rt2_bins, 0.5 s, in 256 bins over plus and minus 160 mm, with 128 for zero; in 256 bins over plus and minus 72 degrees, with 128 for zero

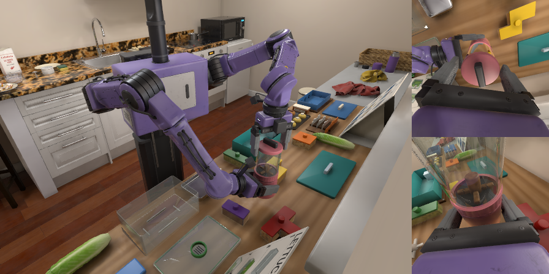R 512 130 94, 5 92 -38, 100 -5 0, 83. L 511 131 231, -1 -1 -100, 28 96 -1, 94. Base. Camera 919 -370 652, -72 47 -52, 56 83 -3

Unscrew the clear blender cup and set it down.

0 128 128 128 128 128 128 81 128 128 129 128 128 25 0 128 128 128
